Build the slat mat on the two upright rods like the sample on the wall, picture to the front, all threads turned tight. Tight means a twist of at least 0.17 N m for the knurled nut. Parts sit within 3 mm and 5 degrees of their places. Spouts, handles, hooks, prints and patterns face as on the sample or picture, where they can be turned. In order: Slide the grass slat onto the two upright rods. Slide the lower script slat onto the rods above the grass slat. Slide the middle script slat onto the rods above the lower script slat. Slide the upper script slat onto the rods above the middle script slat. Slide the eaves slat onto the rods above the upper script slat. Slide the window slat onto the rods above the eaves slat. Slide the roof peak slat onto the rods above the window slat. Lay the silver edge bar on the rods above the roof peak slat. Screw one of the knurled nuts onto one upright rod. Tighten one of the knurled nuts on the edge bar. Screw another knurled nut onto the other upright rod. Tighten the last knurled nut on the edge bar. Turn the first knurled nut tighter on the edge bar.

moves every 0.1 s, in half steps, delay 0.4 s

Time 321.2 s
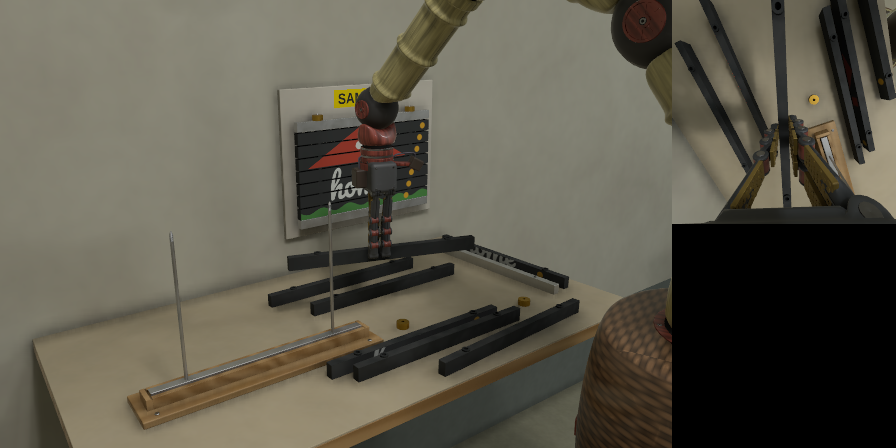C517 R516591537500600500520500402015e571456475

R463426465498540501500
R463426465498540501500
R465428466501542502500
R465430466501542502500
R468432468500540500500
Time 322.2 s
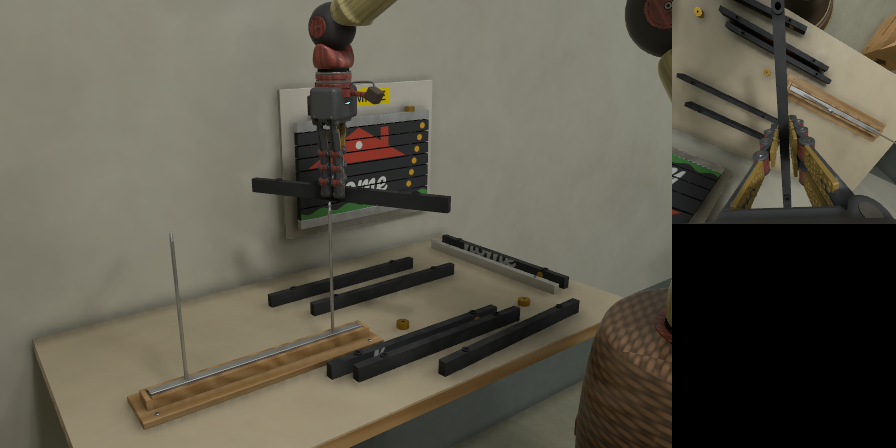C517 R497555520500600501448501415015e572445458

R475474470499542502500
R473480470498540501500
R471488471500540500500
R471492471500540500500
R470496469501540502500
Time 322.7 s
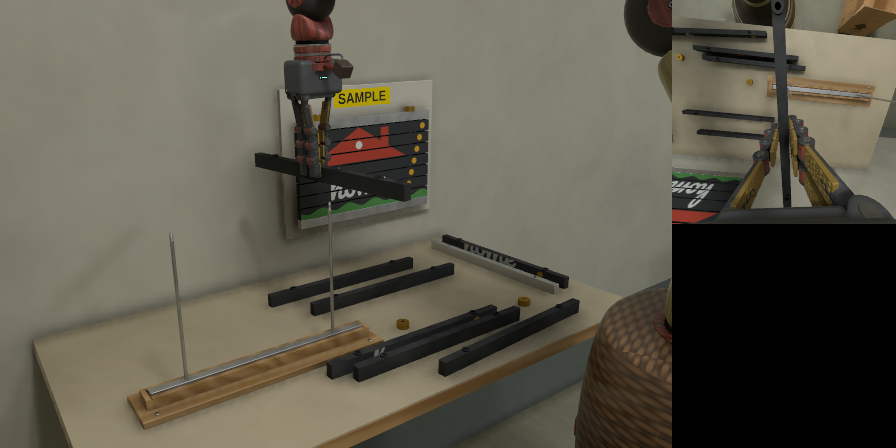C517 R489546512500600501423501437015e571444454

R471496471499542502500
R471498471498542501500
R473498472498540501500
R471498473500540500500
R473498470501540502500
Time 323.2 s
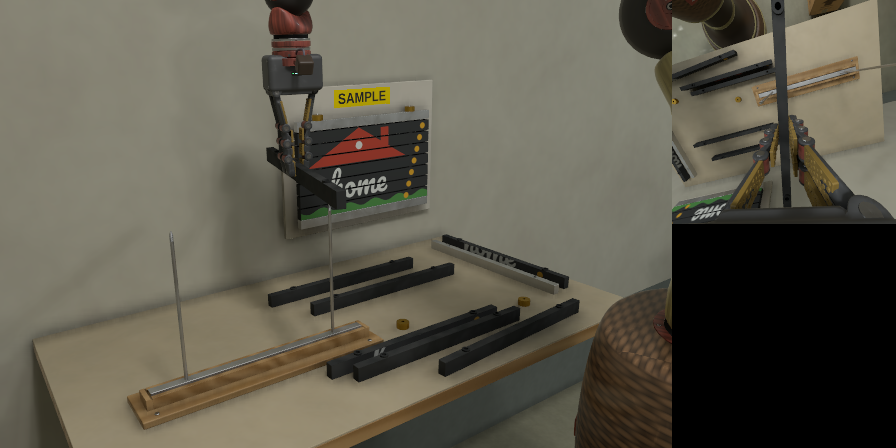C517 R480545504500600501404500472015e567445451

R475498472501540502500
R476498474499540502500
R476496476498542501500
R476496476498542501500
R476496476500540500500
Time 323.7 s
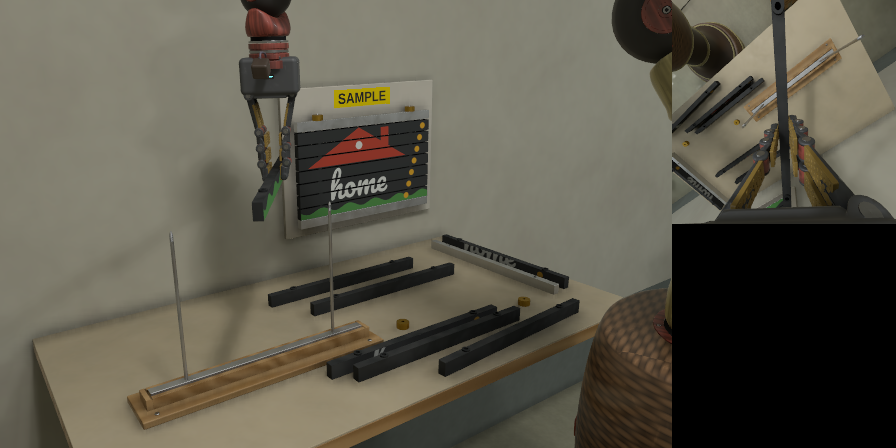C517 R472546497500600501400500509015e562447449

R476496476501540502500
R476494476501540502500
R478492475499540502500
R479492477498540501500
R479494477498540501500
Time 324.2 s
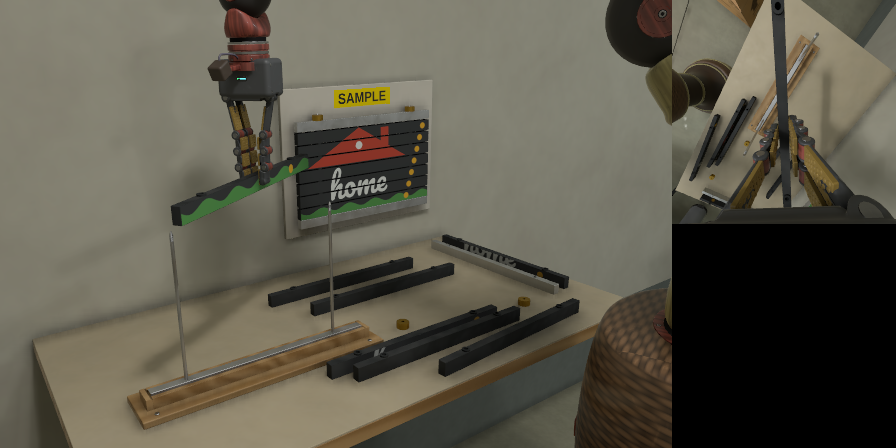C517 R466546491501600500409500541015e559449447

R479492477500540500500
R479490477501538502500
R485488483501528502500
R492488488498518501500
R498490494498508501500
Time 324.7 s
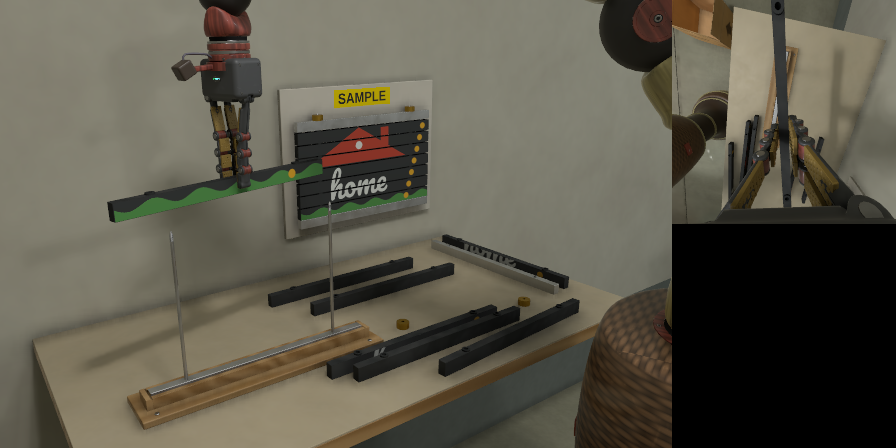C517 R459545484501600500432500574015e554452445

hold
hold
hold
R504496501500502500500
hold
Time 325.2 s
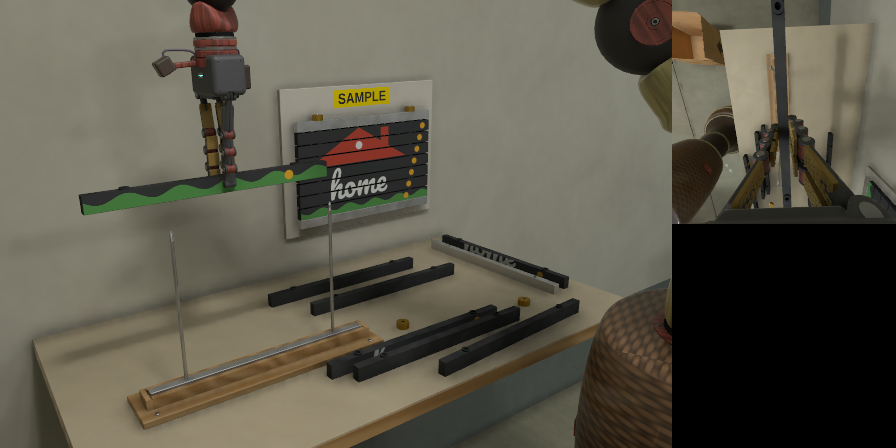C517 R456544481500600500444500583015e552453444

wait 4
R515498502
R531502506499500498500
R546510510497500497500
R553514512496500495500
R551520512496500495500
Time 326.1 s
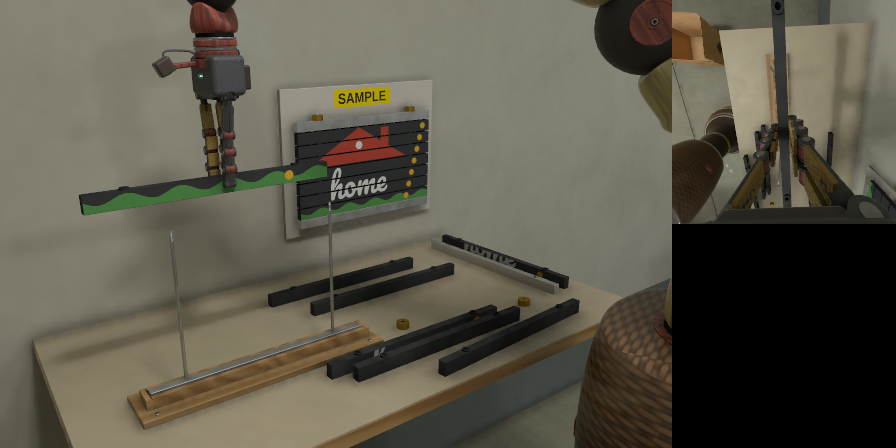C517 R456544481500600500445500583015e553452444

R540522509496500495500
R526520505
R518520503
R511516501
R506516500
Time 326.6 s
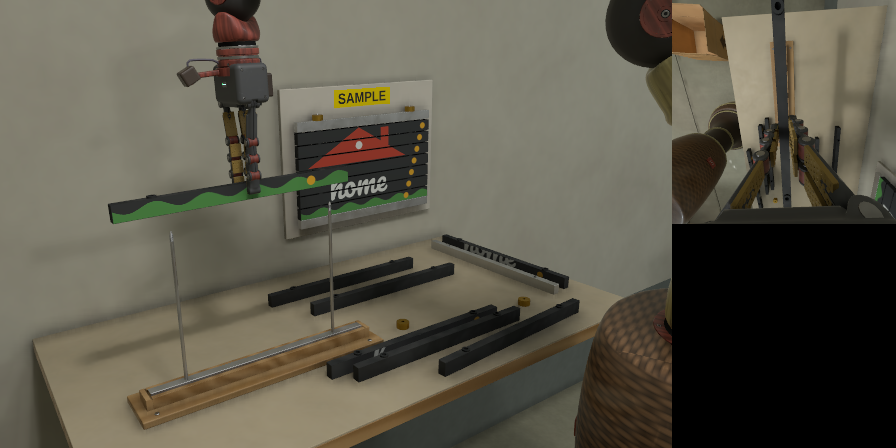C517 R466548484503600498445503583015e557450445

R502514501500500500500
R501516504
R501516504
R502520501
R502516499
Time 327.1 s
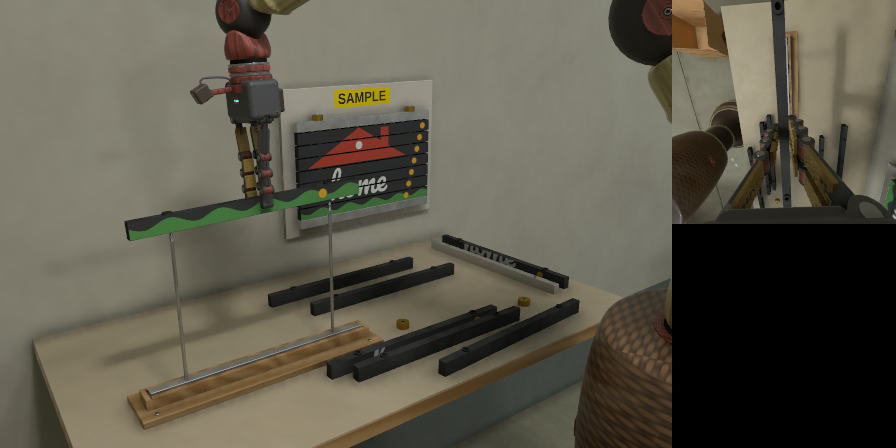C517 R469554484505600497445505583015e557450446

R504512499
R504512499
hold
hold
R506504500
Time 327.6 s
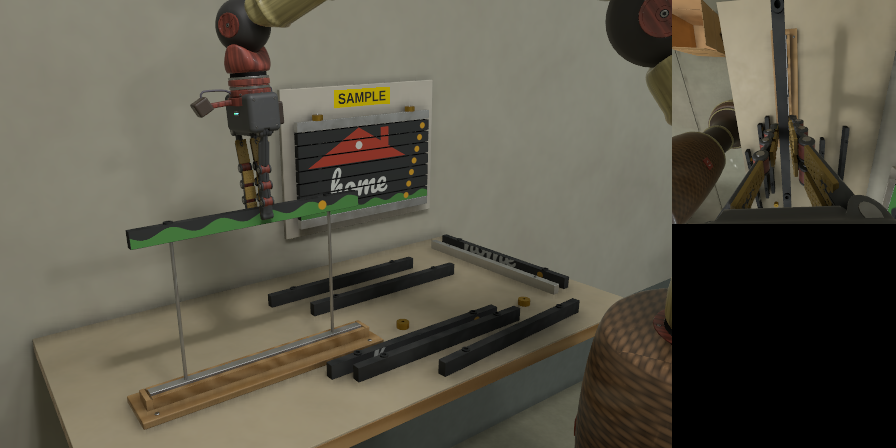C517 R469558485505600497445505583015e556451447

R508494500
R508488500
R506482500501500498500
hold
R504488499
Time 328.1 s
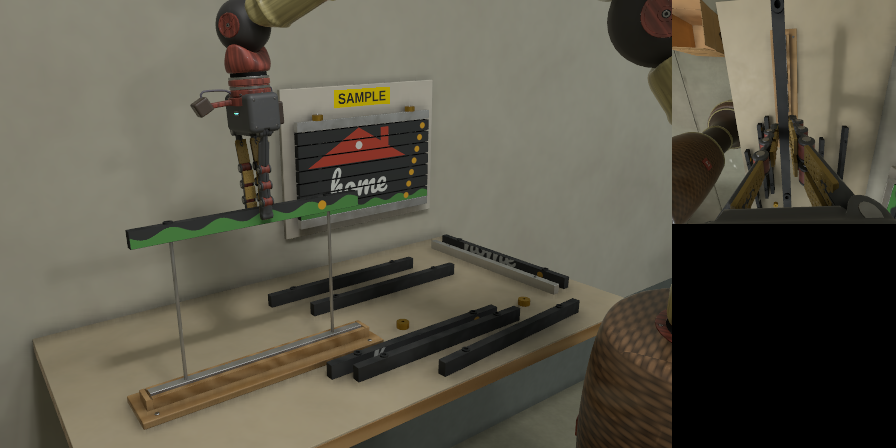C517 R469558485505600497445505583014e556452447

R504498499
R504502501
R504508501
R502510501
R502510499
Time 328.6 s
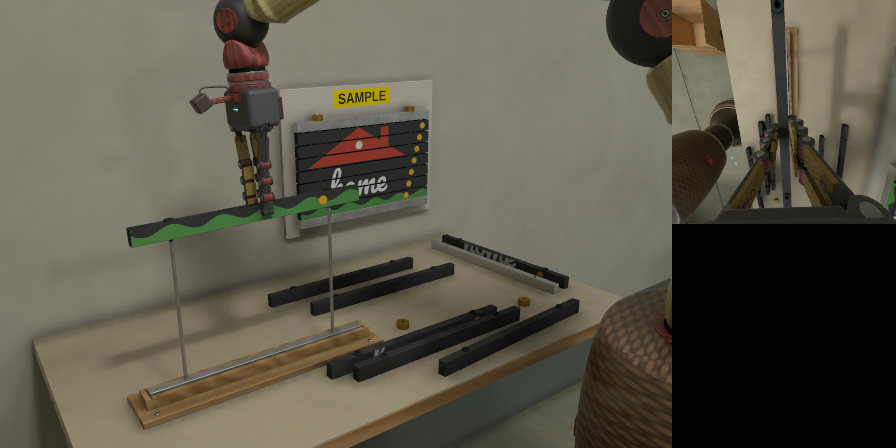C517 R469557485506600498445505583015e556451447

R502508499
hold
R504498501
hold
hold
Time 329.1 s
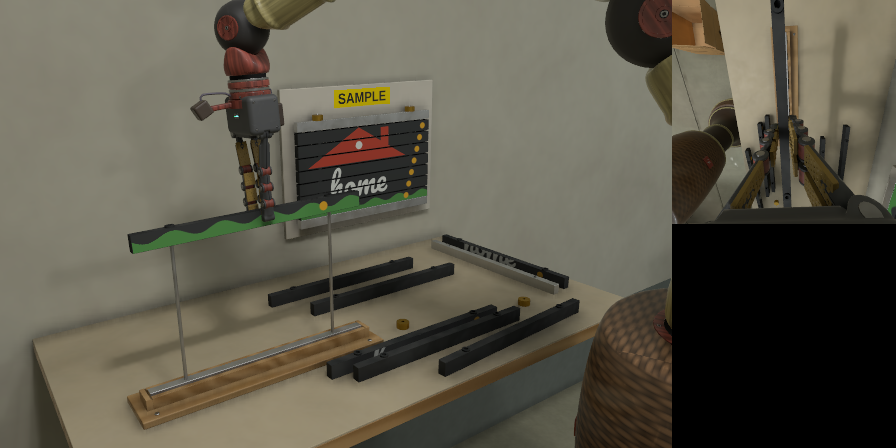C517 R469560485506600498445506583015e555452447

hold
hold
R504494501
R505494503
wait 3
R508502498502500501500
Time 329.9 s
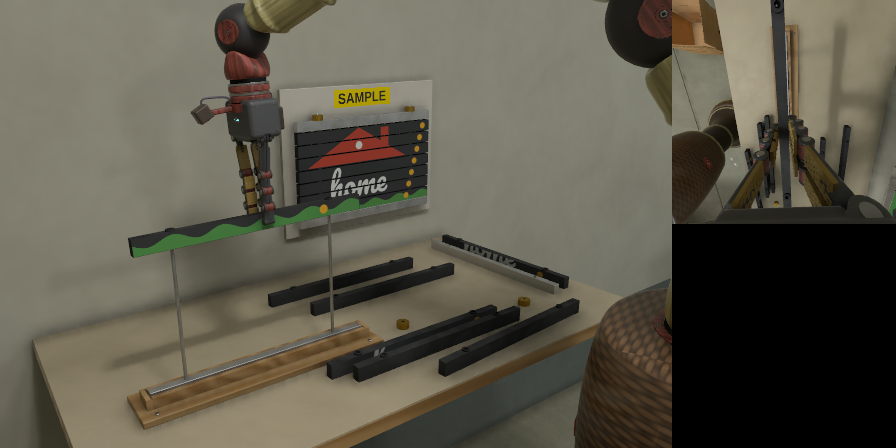C517 R470560485506600498445505583015e555452447

R511510495503500503500
R511524495503500503500
R508540498502500501500
R505562503502500501500
R503578503502500506500
R503586503
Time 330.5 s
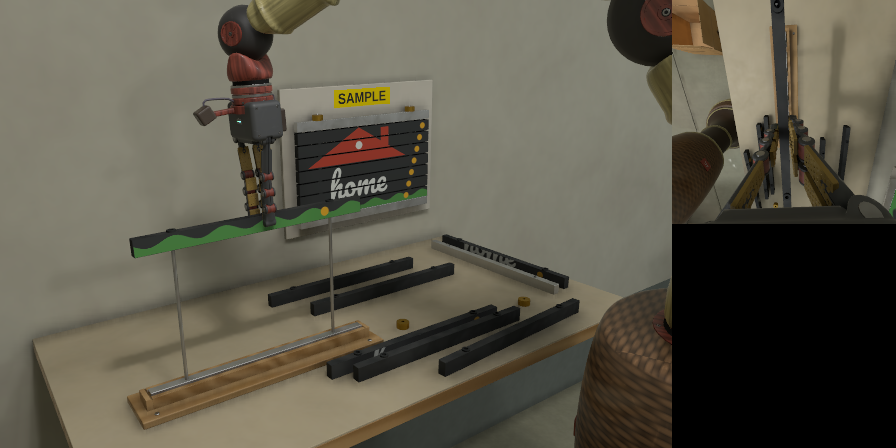C517 R470562484504600499445503583015e556451446

R504588501
R504590501
R508606498502500499500
R508630498
R507640496497500497500
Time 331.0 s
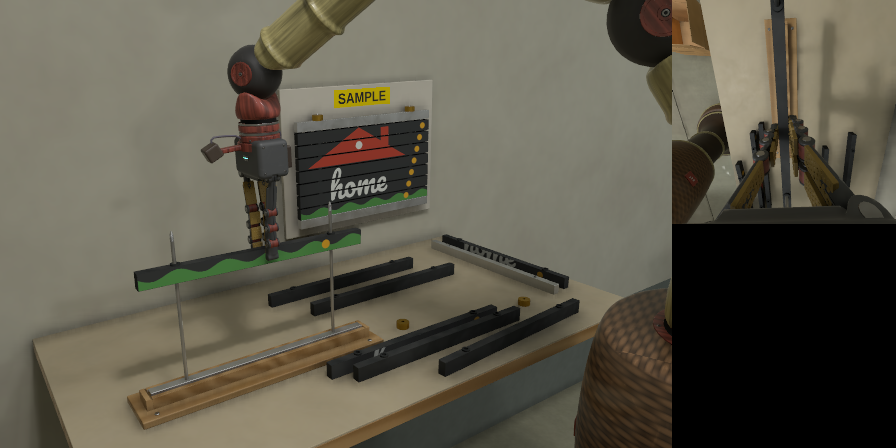C517 R470580485501600500445501583015e552456448

R508630498
R506578500
R515582494
R502494501
hold
